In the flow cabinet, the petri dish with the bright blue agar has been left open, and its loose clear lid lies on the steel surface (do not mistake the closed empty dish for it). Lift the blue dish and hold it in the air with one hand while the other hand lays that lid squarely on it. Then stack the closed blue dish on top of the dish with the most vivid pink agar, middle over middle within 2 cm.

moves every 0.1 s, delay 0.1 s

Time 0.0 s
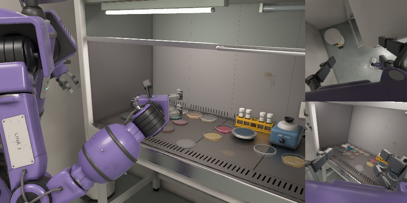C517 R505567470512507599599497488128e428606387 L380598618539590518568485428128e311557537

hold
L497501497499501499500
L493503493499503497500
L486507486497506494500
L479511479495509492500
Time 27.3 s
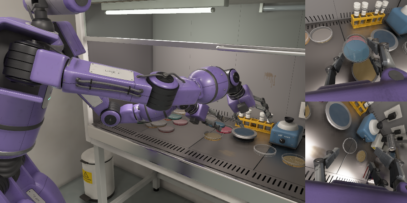C517 R607601506559577524580448470102e505551437 L577628562570561537562475425076e452607540

hold
hold
L503501502
L506502504
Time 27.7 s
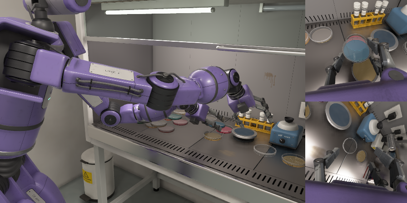C517 R607601506559577524580448470102e505551437 L578628562570561537562475425076e452606540

L511504506
L515506508500500501500
L516507509
L514507508
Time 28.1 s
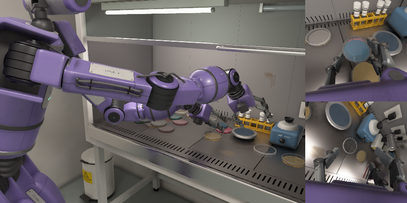C517 R607601506559577524580448470102e505551437 L584630566569562537562476425076e457602541

L511507506
L508506504
L505506503
L503504501
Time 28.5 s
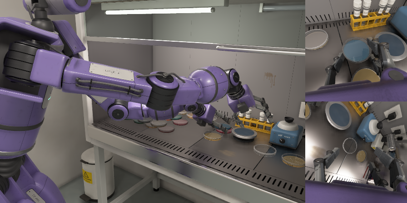C517 R607601506559577524580448470102e505551437 L587633568569562537562476425076e461600541

L501502500
L500502500
hold
hold
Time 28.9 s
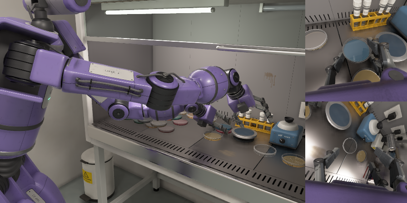C517 R607601506559577524580448470102e505551437 L588634568569562537562476425076e461600541

L500501500500500500517
hold
hold
hold
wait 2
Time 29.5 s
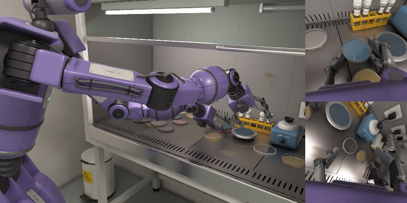C517 R607602506559577524580448470102e505551437 L588634568569562537562476425092e461600541

L500498500
L499497500
L498495499
L495491497
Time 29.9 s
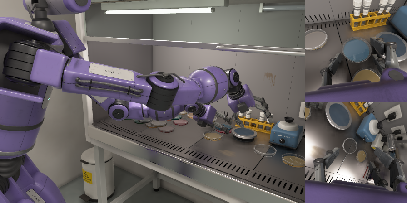C517 R607601506559577524580448470102e505551437 L587633568569562537562476425093e460600541

L492486496
L486481493e490509499
L480478490e486512498
L474476487e483513498
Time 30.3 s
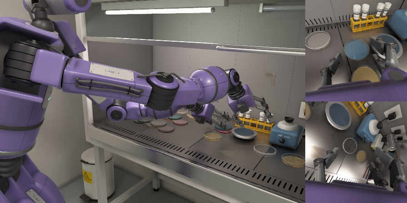C517 R607602506559577524580448470102e505551437 L583627565569562537562475425093e456604541

L472473486e483512498
L473475487e486510498
L477480489e489507498
L487489493
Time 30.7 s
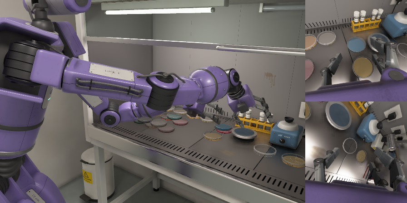C517 R607601506559577524580448470102e505551437 L571616559570561537562475425093e449608540

hold
L500501500500500501500
hold
hold
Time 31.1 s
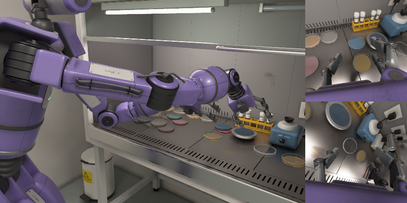C517 R607602506559577524580448470102e505551437 L569614558569562537562476425093e449608540

hold
hold
hold
hold
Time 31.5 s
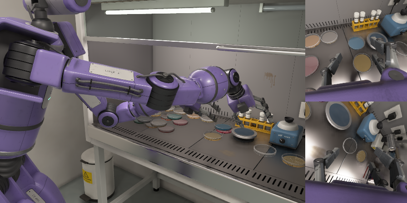C517 R607601506559577524580448470102e505551437 L569614558569562537562476425093e449608540

hold
hold
hold
hold
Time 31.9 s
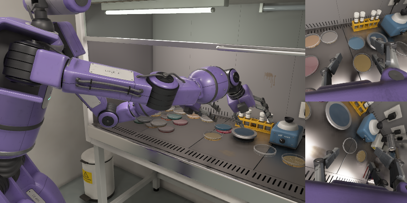C517 R607601506559577524580448470102e505551437 L569614558569562537562476425093e449608540

done
